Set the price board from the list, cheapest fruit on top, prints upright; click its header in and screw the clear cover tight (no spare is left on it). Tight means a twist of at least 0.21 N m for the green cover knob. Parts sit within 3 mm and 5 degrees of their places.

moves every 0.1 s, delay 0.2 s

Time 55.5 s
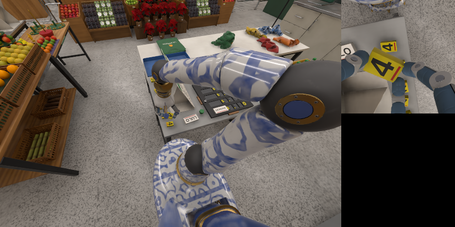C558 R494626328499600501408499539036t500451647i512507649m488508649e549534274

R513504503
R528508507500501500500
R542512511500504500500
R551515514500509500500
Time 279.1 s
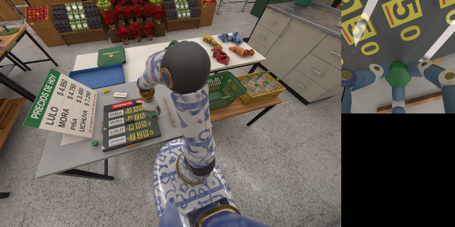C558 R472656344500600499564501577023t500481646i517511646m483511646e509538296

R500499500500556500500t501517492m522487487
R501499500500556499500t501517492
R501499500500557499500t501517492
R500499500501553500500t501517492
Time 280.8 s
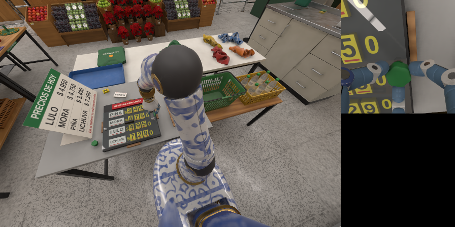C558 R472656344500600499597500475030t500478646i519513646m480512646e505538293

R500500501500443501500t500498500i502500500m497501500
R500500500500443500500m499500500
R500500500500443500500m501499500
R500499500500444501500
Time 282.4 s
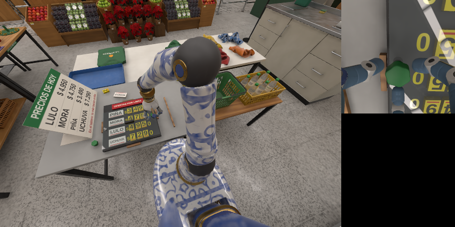C558 R472656344500600498400500508042t500471646i525515646m475514647e516539301

R501500500500443500500
R501500500500443500500
R500500500500444500500
R500500500500444500500
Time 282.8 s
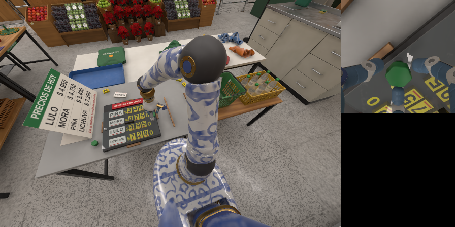C558 R472656344500600499427499432042t500471646i525515646m475514647e519539304

R500500500499444500500
R500500500499447500500
R500500500500466501500
hold
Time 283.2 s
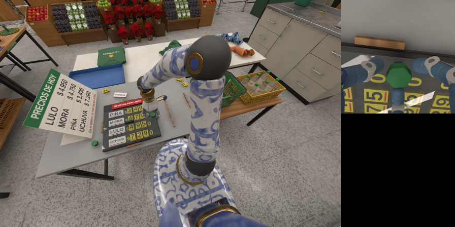C558 R472656344500600499501499400042t500471646i525515646m475514647e523541307

hold
hold
R500500500500502500500t500505500i496498500m505497500
R500500500500504500500t500510500i491495500m509495500
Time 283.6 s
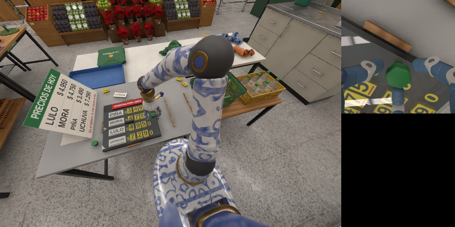C558 R472656344499600499531499405042t500471646i525515646m475514647e525541308

R500499500500508500500t500502500i498498500m503498499
R500499500500514500500t500507497i490494496m510494495
R500500500500530499500t500512495i484491492m517490491
R500500500500544499500t500515493i480489489m521488488
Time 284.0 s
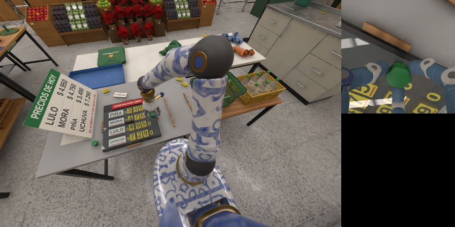C558 R472656344499600499525499403030t500478646i520512646m480512647e524541308

R500499500500551500500t500511495i483492491m517489491
R500499500500553500500t500512495i480491490m518488490
R500499500500553500500i480492490
R500499501500553500500
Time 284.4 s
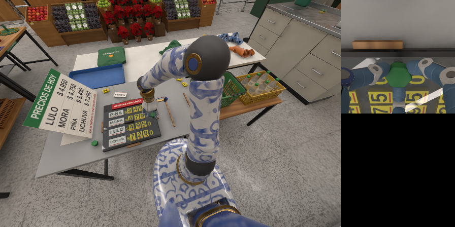C558 R472656344500600499469499405024t500480645i519509645m483511645e521540306

R500499500500553500500t500512494
R500499500500553500500
R500499500500553500500m517487489
R500499500500553499500
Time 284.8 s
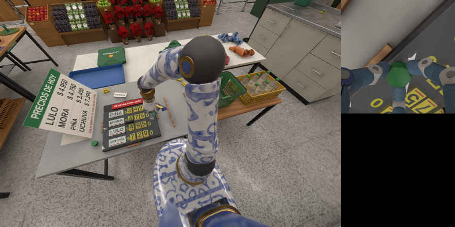C558 R472656344499600498411499455024t500480645i519509645m484511645e518539303

R500499500500553500500
R500499500500553500500i480493490
R500499501500553500500
R500499501500554500500
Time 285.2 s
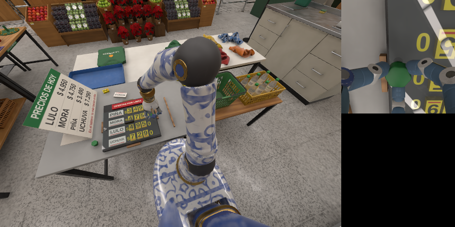C558 R472656344499600499405500530024t500480645i519509645m483510645e515539300

R500499500500553500500
R500499500500553500500
R500499500500553500500t500513494i480494490m517488490
R500499500500553500500
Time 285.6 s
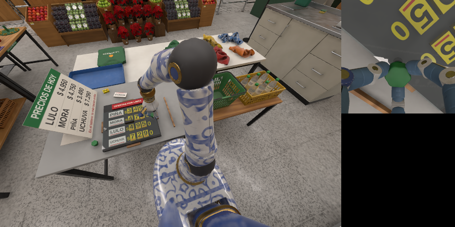C558 R472656344499600499454501589024t500480645i518509645m483510645e512538298

R500499500500553500500
R500499500500553500500
R500499500500553500500
R500499500500553499500
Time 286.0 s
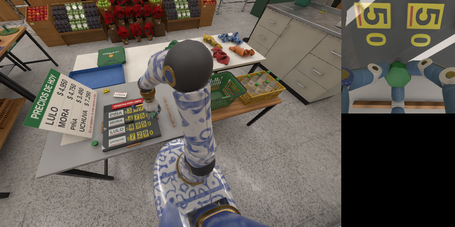C558 R472656344499600499529501596024t500480645i518509645m483510645e510538296

R500499500500553499500
R500499500500553500500
R500499500500553500500
R500499500500553500500
